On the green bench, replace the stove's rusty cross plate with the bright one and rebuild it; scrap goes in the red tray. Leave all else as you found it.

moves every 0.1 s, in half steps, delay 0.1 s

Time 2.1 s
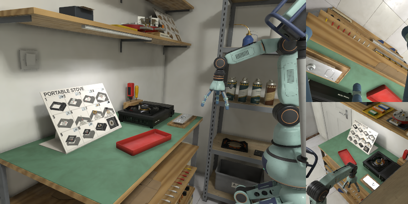C513 R597571558500600499460499409142t500418647i571541647m429541647e677480535

hold
R500496500
R500486500e500488500
R500474500e500474500
R500464500e501462498
R500456500e503460499
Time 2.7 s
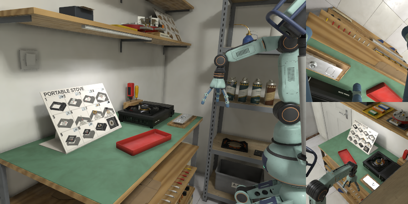C513 R597565558500600499459499409142t500418647i571541647m429541647e677475535

R500448500e503460499
R500454500e503462499
R498460499e500462500
R497460501e500460500
R499458502e500460500
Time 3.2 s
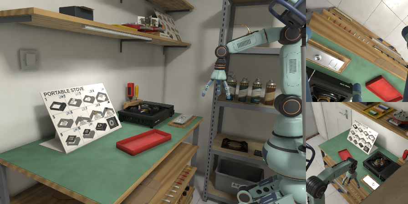C513 R597554558500600499460499409142t500418647i571541647m429541647e678467535

R499458502e501460498
R498460499e500460500
R498462499e500460500
R500460500e500458500
R500460500e500456500
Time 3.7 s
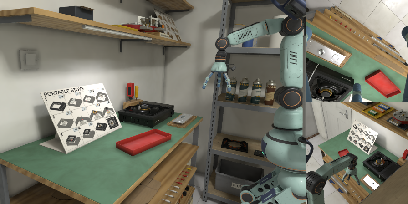C513 R597542558500600499460499409142t500418647i571541647m429541647e677456535

R499460502e500454500
R497460501e500454500
R498462499e500454500
R500466500e500454500
R502474501e496454500
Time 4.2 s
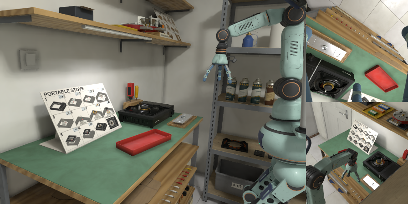C513 R597531558500600499459499409142t500418647i571541647m429541647e677444535

R503490499e496470500
R503500499
hold
R505496498
hold
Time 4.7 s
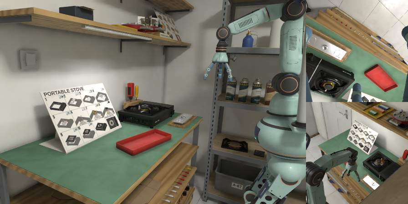C513 R597530558500600499459499409142t500418647i571541647m429541647e676438535

hold
R497500509500520500500t500505500i496498500m504498500
R499500515500540500500
R499498519500556500500i496498500m504498500
R499498525500564500500t500502501i497498501m503498501
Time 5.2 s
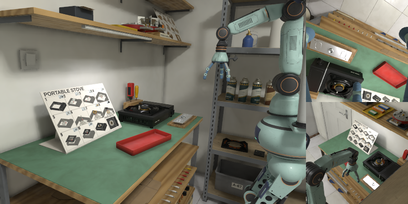C513 R597529560500600499442499419138t500423647i567539647m433539647e676438535

R498498527500568500500t500512503i483490504m517490504
R497498525502570501500t500504501i494497502m506497502
R497500525503568499500t500512502i483490502m517490502
R499500525500568500500t500497499i503501499m497501499
R498500527500568500500t500494498i509505497m491505497
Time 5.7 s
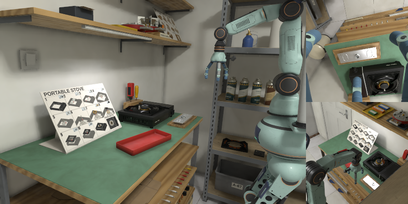C513 R597529567500600500405500470110t500433649i553531650m447531650e673438536

R499498525502566501500
R499498521502554501500
R499500515500540500500
R500500506500522500500
R499500502
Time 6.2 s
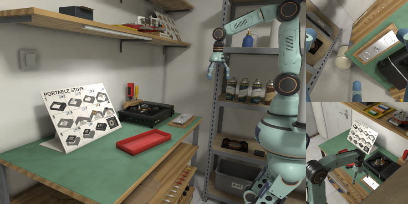C513 R597529572500600499402500519133t500425647i564537647m436537647e671438537

hold
hold
B501500500
B508498498
B520496495
B534493491
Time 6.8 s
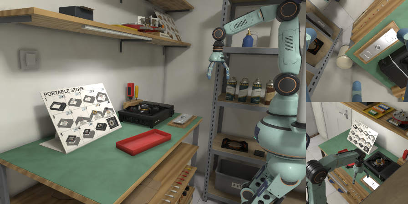C513 R596529573500600500402500521133t500425647i564537647m436537647e670438538

B547490489
B555488487
B558487486
B556487486
B552488487
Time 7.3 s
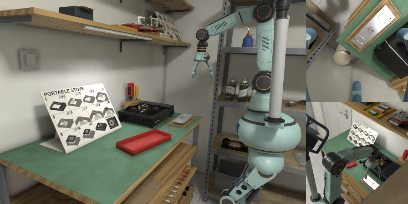C513 R574529595500600500403500525133t500425647i564537647m436537647e650438554

B543490489
B531493492
B517496495
hold
hold
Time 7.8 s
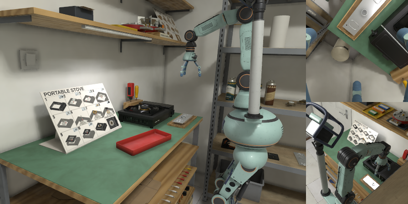C513 R561530610500600499404501528133t500425647i564537647m436537647e633438568

hold
hold
hold
hold
hold
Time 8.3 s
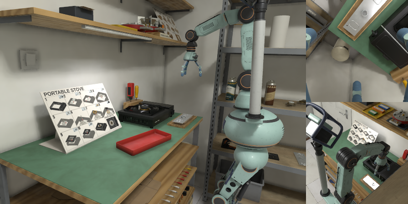C513 R562529609500600500404500528133t500425647i564537647m436537647e634438568

hold
hold
hold
R488516515500488500500t500512500i491495500m509495500
R473534533500474500500t500513500i490495500
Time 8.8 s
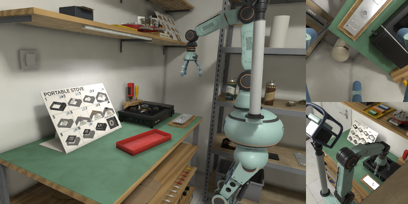C513 R562530609500600500404500527133t500425647i564537647m436537647e634438568

R458550549500464500500i491495500m509495500
R451560558500454500500t500506500i491495500m509495500
R446566565500448500500i497498500m503498500
R443568566502448501500t500504500i497498500m503498500
R443570566502448501500t500501500
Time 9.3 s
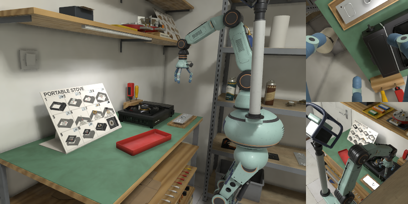C513 R548547626501600499401501483103t500440647i552530647m448530647e613445582

R443570566502446501500t500504500i487492499m513492499
R443568566501446503500t500501500i497498500m503498500
R444570569501448503500t500503500i496498500m504498500
R444570569502448501500i504502500m496503500
R443568566502448501500i503502500
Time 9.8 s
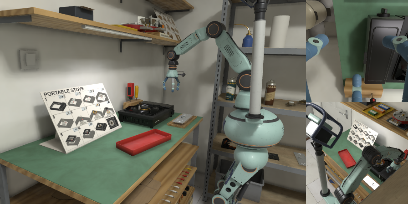C513 R535564642501600499419500442092t500443647i546526647m454526647e597457595

R447566563501448503500
R451560558501454503500
R462546546502464501500
R473534533502474501500
R486516516501488503500
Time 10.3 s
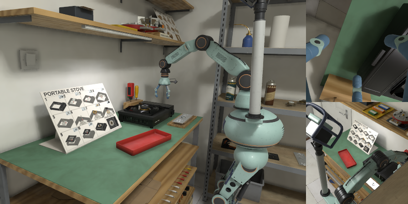C513 R522580658501600500451500413096t500444647i548528647m452528647e583479609

R496504505501496503500
hold
hold
hold
R496524499
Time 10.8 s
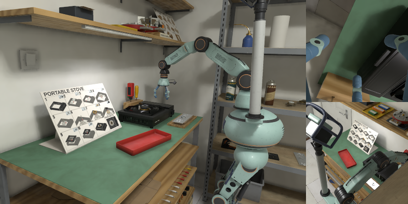C513 R521581658500600500452500412096t500444647i548528647m452528647e583479609

R495550496
R495560496500498500500
R495560496
R495560496
R495558492
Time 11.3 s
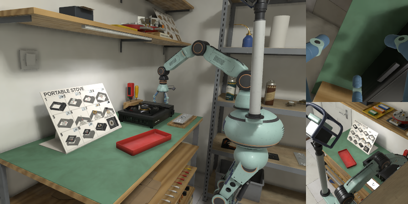C513 R520594658500600500453500412096t500444647i548528647m452528647e579485611

R493550489
R490542486
R490526481
R488510476
R486502474500498500500
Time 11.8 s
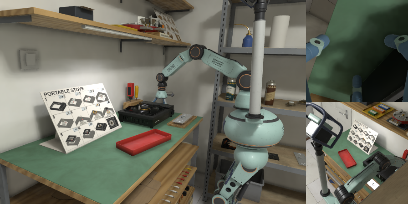C513 R518605654500600500453500412096t500444647i548528647m452528647e575492612

R486500474
R484502468
R484502464
R484500464i500504499m500504499
R485500467i500505499m500505500
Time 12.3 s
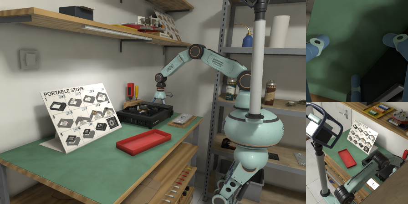C513 R514605647499600499453499412094t500444647i548525647m451525647e573491608

R484500468
R484500468i501505499m500505499
R482500468
R483500470i501505499m500505499
R489500479
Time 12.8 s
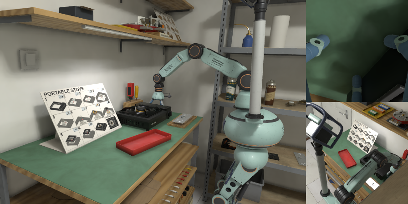C513 R511605640499600499453499412095t500444647i548528646m452528646e572491605

Ri502504500
Rm499503500
hold
hold
R507480511t500494500i507506499m493506500
R514460526t500481500i519513498m481513499
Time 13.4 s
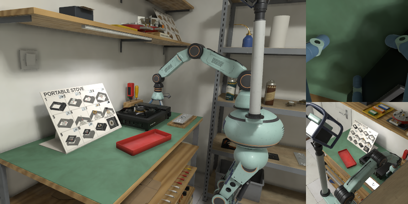C513 R510605639499600499453499412097t500444647i549529647m451529647e571491604

R514432525i518509499m482509499
R507416515502502501500i510504500m490503499
R488412515505510508500i501499501m498499500
R465424519508522518500i498498501m501498501
R441446527510534529500
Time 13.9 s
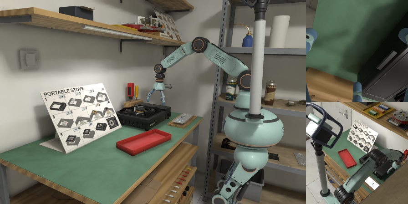C513 R510585645495600503449500414135t500425647i566539646m434538646e577481603

R425468536513542541500
R420478537511544545500
R424480533507540545500
R441486527503532537500
R458490521503522527500
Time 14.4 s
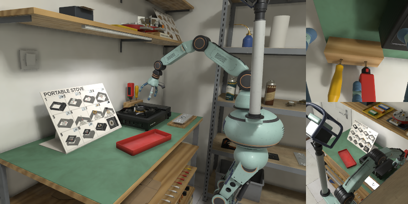C513 R489576655462590520422481440134t500425647i565538647m435537647e578479602

R479496509503510516500
hold
R500500500
R500500500500500500500
hold
hold
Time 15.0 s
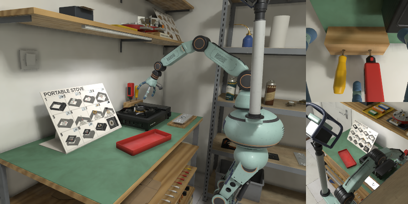C513 R486576657457587523421476443134t500425647i565538647m435537647e578479602

R475508514
R451516529
R440522535
R441522533
R449528528
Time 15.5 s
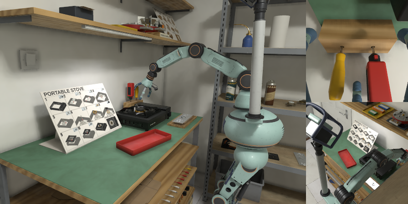C513 R474580663457588522421476443134t500425647i565538647m435537647e571494606

R455538524
R468546518
R479554511
R489554507
R495554502
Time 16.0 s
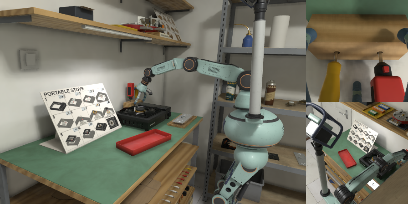C513 R467592667457588522421476443134t500425647i565538647m435537647e565515610

R498546499
R500538500
R500530500
R500526500500502500500
R500516500
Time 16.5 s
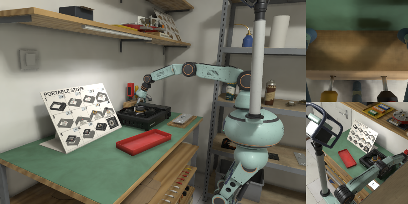C513 R467602667457588522421476444134t500425647i565538647m435537647e564522610

hold
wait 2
R500502500t500511500i490494500m509494500
R500504500
Rt500510500i490494500m509495500
Rt500505500i496497500m497502500
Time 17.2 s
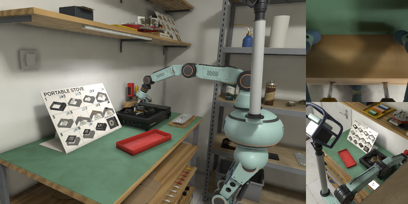C513 R466603668457587523421476444117t500435647i556533647m440534647e564523610

Rt500504500i496497500m497502500
Rt500505500i496498500
R500500500t500498500i494497500m508495501
Rt500510501i479488499m525486501
Rt500525498i464479492m543476496
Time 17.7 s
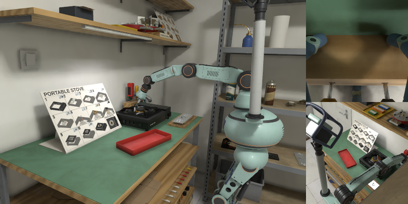C513 R467603667457588523421476444110t500440647i551529647m439535647e564523610

Rt500535495i455475485m552470489
Rt500525496i464485489m545475492
R504502506t500511499i481500497m530482497
R517504513t500499500i498514503m519486499
R529506519t500491501i507519505m509491501
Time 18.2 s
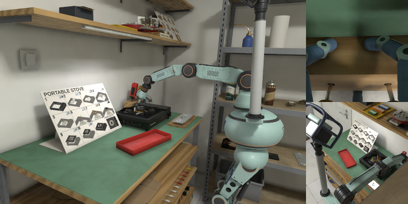C513 R467603667457588522421476444074t500456647i531505643m449532647e565520610

R537506522t500486501i510519504m504491501
R537506520t500487500i510514502m503494501
R534504517500500500500t500491500i508508501m501497501
R534504517t500498499i511507499m503497499
R536502518m504496499
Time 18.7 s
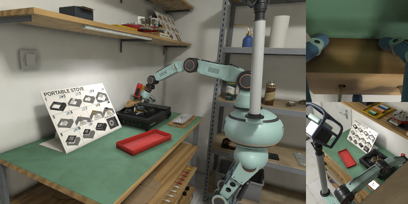C513 R475603672457587523421476443096t500442647i542524647m447532647e568513613

R537502516m505495499
R539502510i502501500m506494500
R542502501m506494500
R543500493m507494500
R543500486m509495500
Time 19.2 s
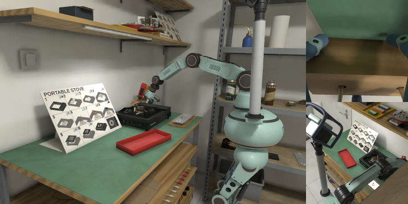C513 R484603675457587524421477443102t500442647i550529647m446530646e572505615

R543502482
R542502479m511497501
R541502477m512497501
R543500477m513497501
R543502477m514497501
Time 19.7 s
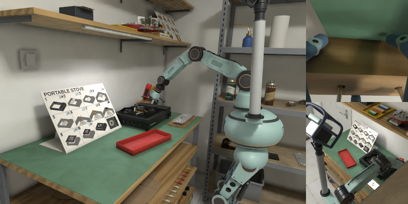C513 R495603670457587524421476444102t500442647i550529647m445528646e576494613

R541502477m515497501
R541502477
R530502483m515497501
R514502490m515497500
hold
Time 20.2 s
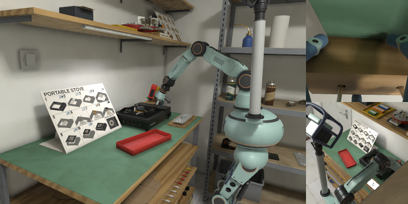C513 R505603665457587524420476444101t500442647i550529647m448529647e579486612

Rm514496500
hold
R503502497498498499500
Rm512495500
R501502498
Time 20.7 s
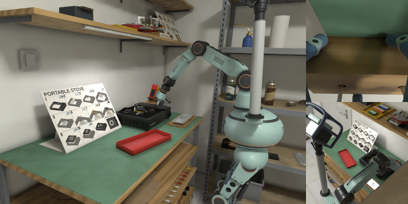C513 R505603665457587524421476444100t500442647i550529647m451530647e579486612

hold
Rm511494500
Rt500499500i501501500m509495500
R500502496t500486500i511507500m497501502
R498502495t500482499i515508500m491505502
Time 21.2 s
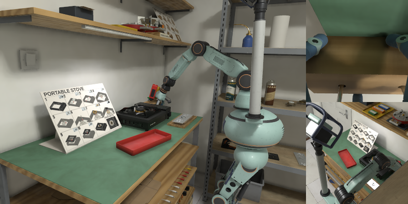C513 R505603665457587524421476444100t500441647i550529647m451530647e579486612

R496500494t500483499m488506502
R492500493t500494499m490505500
R492500493t500500501m493504499
R495500492t500502501m496502499
R495498492m499501499
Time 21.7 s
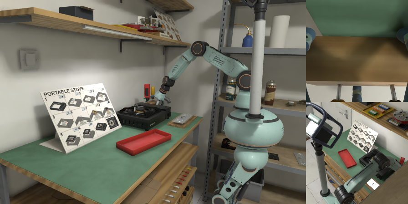C513 R504604663457588523421476444134t500424646i565537647m435538648e579486611

R492498493t500501500m500500499
R493500495
R493502495m500499500
R495500496
R497500497
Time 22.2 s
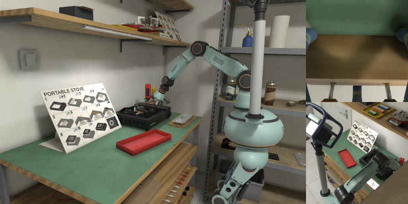C513 R502603662457587523421476444134t500425647i565537647m435538647e578487610

R498498495497500497500
R497496497495500492500
R500492500493502489500
R502492501494502487500
R501494498494502487500
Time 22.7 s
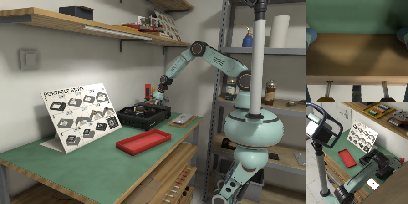C513 R501602661462590520419478445134t500425647i565537647m435537647e577487610

R501494498494502487500
R500494500495502490500
hold
hold
hold
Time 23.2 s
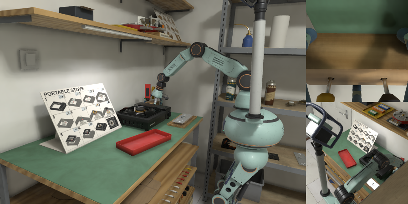C513 R502601660470594517417483447134t500425647i565537647m435537647e576488610

R500500496t500507500i494497500m505497500
R498502493t500512500i490495500m510495500
Ri490495500m509495500
Rt500507500i490495500m509495500
Rt500504500i490494500m498501500
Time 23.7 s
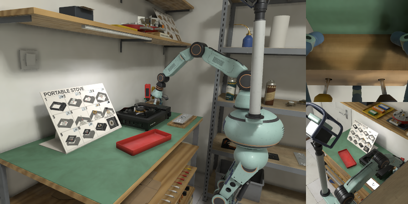C513 R502601659470594517417483447113t500436647i555532647m443533647e576488609

Rt500504500i496498500
Rt500506500i496498500
Rt500502500i499499500m501500500
Rt500504500i487492499m514492501
Rt500517499i471483494m532482498
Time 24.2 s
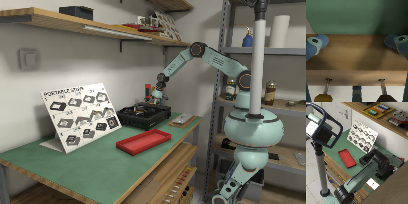C513 R502601659470594517417483447104t500442647i548528647m441534647e576488609

Rt500532495i458476485m547473491
Rt500530494i461480484m547473488
Rt500523495i470490489m543476490
Rt500513497i485502497m534480494
Rt500504499i495510502m525485497
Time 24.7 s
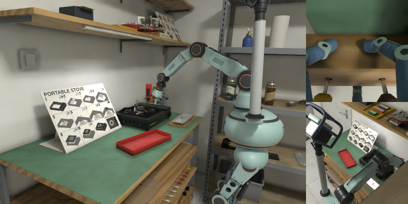C513 R502601659471594516416483448071t500458646i526502641m447532647e576488609

R501502498t500496501i504515505m515490500
R512502496t500492501i508517505m511493500
R524502492t500492500i508517504m509494500
R535504487t500493500i506511501m508495500
R535502487t500496500i504506501m508496501
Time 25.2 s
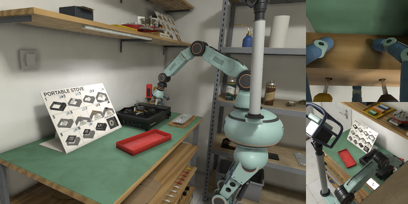C513 R505601658471594516417483447086t500450646i535517646m445532646e577486609

R535500487t500497501i503504501m507496501
R534500489
R534500489t500498500i501502500m506496500
R535500487i501502500
R535500487i500501500
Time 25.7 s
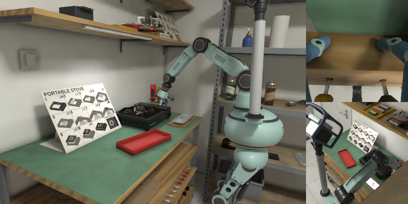C513 R514602655471594517417483447093t500445647i539522647m445532646e580481608

R534500489t500501500i499500500m508496501
R534498489t500502500m508495501
R534498489i498499500m509495501
R534500489t500502500
R532500488
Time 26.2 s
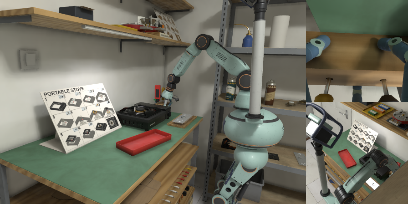C513 R522602653471594517417483447092t500445647i539522647m445532646e584476607

R533500487
R532500488t500501500m507495501
R520498492i499500500
Ri500501500m506496501
R503500499
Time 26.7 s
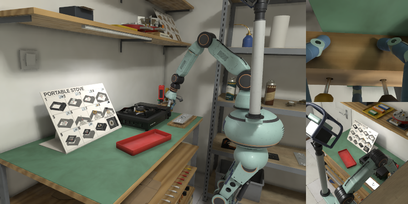C513 R529601650471594517417483447092t500445647i539522647m445532646e587472606

hold
Ri499500500m508495501
Ri498499500
hold
Rt500496501i505503501m504497501
